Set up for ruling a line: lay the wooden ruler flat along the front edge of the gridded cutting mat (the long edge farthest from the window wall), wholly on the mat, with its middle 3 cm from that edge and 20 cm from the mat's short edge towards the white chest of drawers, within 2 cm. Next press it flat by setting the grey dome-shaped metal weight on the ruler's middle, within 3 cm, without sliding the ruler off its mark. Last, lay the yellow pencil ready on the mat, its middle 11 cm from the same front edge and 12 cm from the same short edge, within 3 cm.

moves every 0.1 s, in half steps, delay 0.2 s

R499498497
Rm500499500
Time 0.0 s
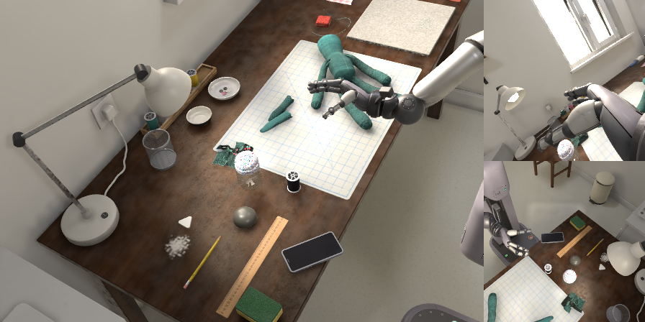C548 R518709476403508477476489596081t513490603i518589604m503590605r489590602e630688492

Ri498500500m500484499r500491501
Ri496500500m500463488r500464495
Ri496500500m501452468r502446473
Ri497500500m502463463r502455456
Rm502482471r502478459
Rm501495487r501496477
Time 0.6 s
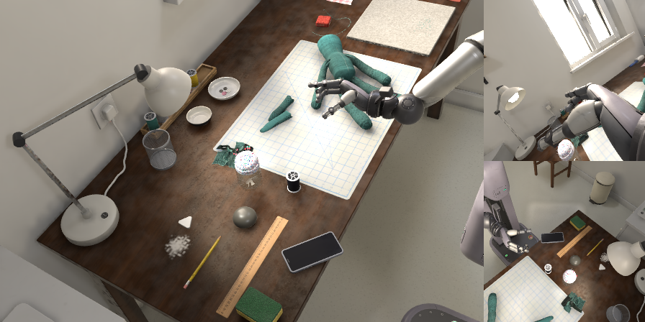C548 R518709476403508477476489596069t513490603i514589604m504554594r489556597e630688492

Rm500498494
Rt500501500m500500496r500500497
R494508492503498497500t500508501i499492501
R485522482505494491500t500511498i499489497
R471542467509488484500t500514492i500487493
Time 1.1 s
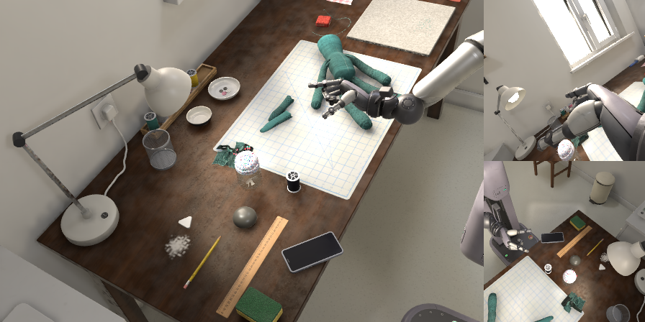C548 R518709476403508477476489596060t513490603i513589604m505536563r492534556e630688492

R454560452514482477500t500513487i500488487
R444574438517476472500t500509492i500494495
R440582432519474468500t500508499i501491498m500500498r500500499
R438586430519474466500t499500499i500498497m500500499r501500500
R437586429519474466500t500503499i501496498r500500499
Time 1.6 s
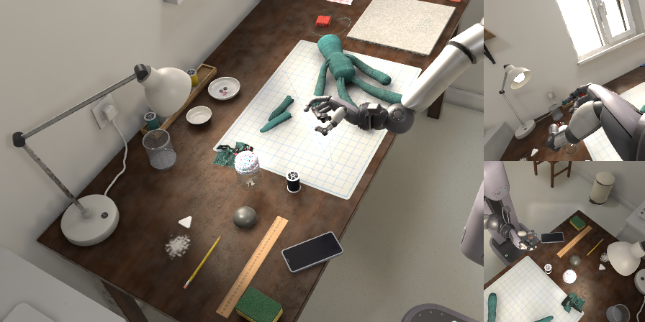C548 R511720467408524468464485592032t513509594i512570595m505537563r491534555e620683491

R437586427519474466500t501513496i502488496m500500498r500500498
R437584427521472467500t500498498i500502498m500500501r500500501
R437584427522474465500t500502497i500499497m500500501r500500501
R437584427522474465500t500493498i499508499
R435584427519474466500
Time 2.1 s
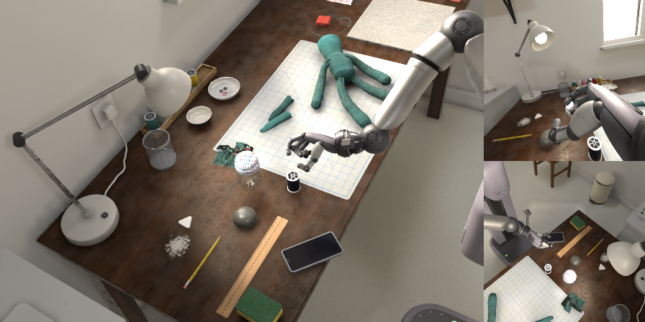C548 R498739453424549457443484581022t513515592i514563592m505537561r492534555e597678485

R435582427519474466500
R435582427519472466500
R438580426519474466500
R437578427519474466500
R439576428519474468500
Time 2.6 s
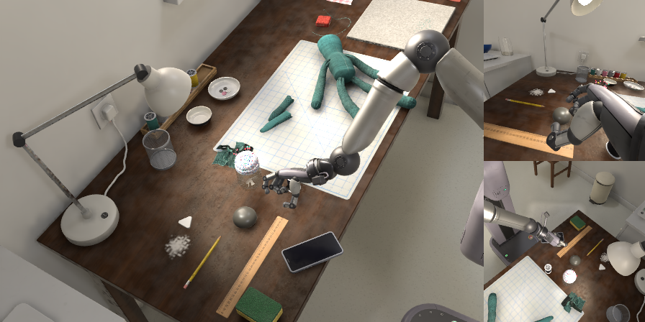C548 R486757438448572453426490566030t513510591i513568591m505537562r492534555e575678471

R445566436517478472500
R458552449516482478500
R473532466511488487500
hold
R496504494
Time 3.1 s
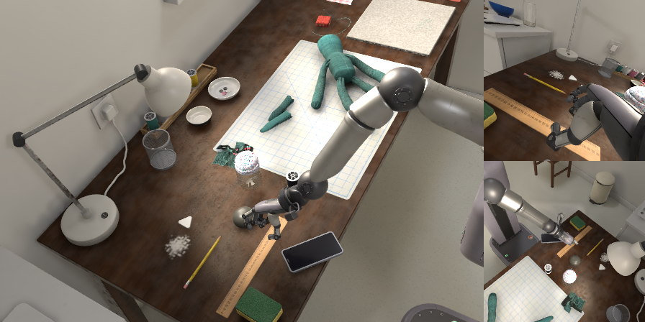C548 R475772425472586456415499552030t513510591i513568591m505537562r492534555e558682448

hold
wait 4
R503498499
R503496499
hold
hold
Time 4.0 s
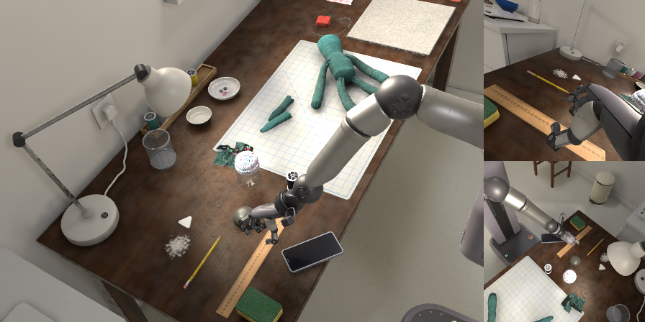C548 R474774423474587457414500551030t513510591i513568591m505537562r492534555e556683444

hold
R498508487
R493520477
R489532463500502500500
R484538457
R487542462
